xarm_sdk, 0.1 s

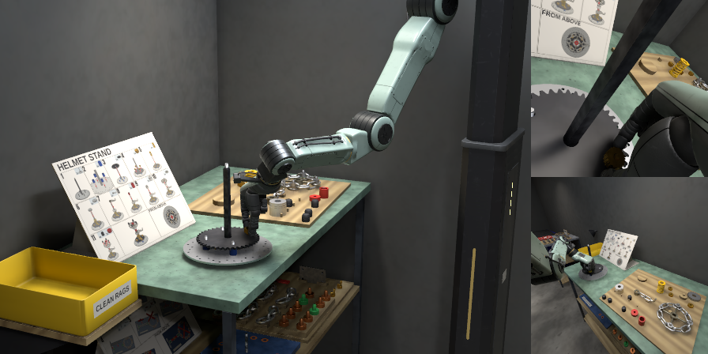R 401 476 67, 8 3 -100, 72 -70 4, 16, tips 20 31 149, 21 79 150, 8 54 76, -14 52 68. Camera -607 2163 763, 48 -84 -27, -87 -49 0
arm.set_servo_cartesian([400.7, 475.8, 67.4, 178.0, -4.5, 46.1])
arm.set_gripper_position(117)
arm.move_thumb(19.7, 31.5, 148.5)
arm.move_index(21.0, 79.2, 150.3)
arm.move_middle(8.3, 53.7, 76.0)
arm.move_ring(-14.2, 51.9, 67.9)

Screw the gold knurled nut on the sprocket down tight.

arm.set_servo_cartesian([401.0, 475.5, 67.0, 177.7, -5.0, 64.9])
arm.set_gripper_position(108)
arm.move_thumb(19.7, 32.5, 148.5)
arm.move_index(21.0, 78.7, 150.3)
arm.move_middle(8.3, 53.6, 83.4)
arm.move_ring(-13.2, 48.7, 76.3)
